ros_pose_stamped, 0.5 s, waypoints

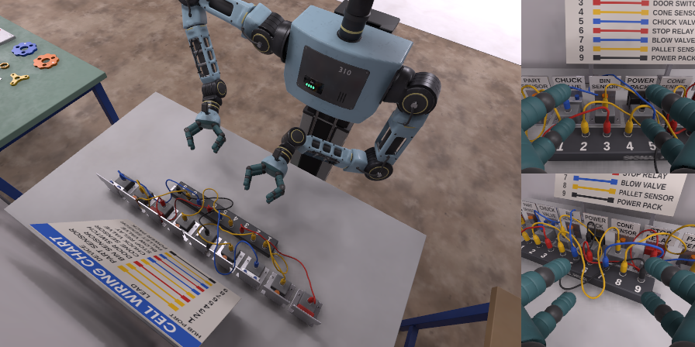R 395 -280 172, 85 39 -34, 42 -91 0, 64, tips 19 -40 123, 19 40 123, -19 40 123, -19 -40 123. L 445 -32 185, 98 -2 -18, -2 -100 0, 64, tips 19 40 124, 19 -40 123, -19 -40 123, -19 40 123. Base. Camera 814 151 930, -49 -24 -84, -52 85 6
right_pose: {position: {x: 0.3946, y: -0.2796, z: 0.1720}, orientation: {x: -0.800, y: -0.173, z: -0.561, w: 0.124}}
right_gripper: {position: 0.0635}
right_thumb: {thumb_x: 0.0186, thumb_y: -0.0400, thumb_z: 0.1234}
right_index: {index_x: 0.0186, index_y: 0.0397, index_z: 0.1235}
right_middle: {middle_x: -0.0186, middle_y: 0.0399, middle_z: 0.1233}
right_ring: {ring_x: -0.0186, ring_y: -0.0397, ring_z: 0.1234}
left_pose: {position: {x: 0.4451, y: -0.0324, z: 0.1850}, orientation: {x: 0.768, y: -0.005, z: 0.640, w: 0.006}}
left_gripper: {position: 0.0640}
left_thumb: {thumb_x: 0.0186, thumb_y: 0.0401, thumb_z: 0.1237}
left_index: {index_x: 0.0186, index_y: -0.0401, index_z: 0.1234}
left_middle: {middle_x: -0.0186, middle_y: -0.0401, middle_z: 0.1234}
left_ring: {ring_x: -0.0186, ring_y: 0.0403, ring_z: 0.1232}
base: {forward: 0.0000, left: 0.0000, turn_left: 0.000}

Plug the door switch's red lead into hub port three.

finished: true
